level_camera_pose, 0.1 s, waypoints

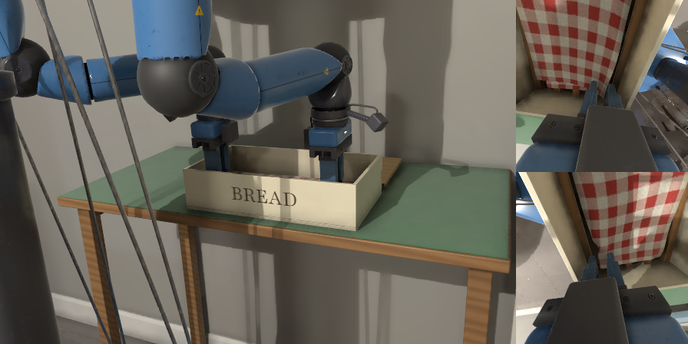R 118 307 853, 2 100 2, 44 -3 90, 21. L -96 304 958, 2 100 3, -44 3 -90, 20. Base. Camera 1124, -2 30 95, 100 6 0
R530577463502600502544497590021 L476576490502600503456503410020 B500500500

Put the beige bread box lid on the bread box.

R530564466501600501544498590021 L476562493501600502456502410033 B501500500
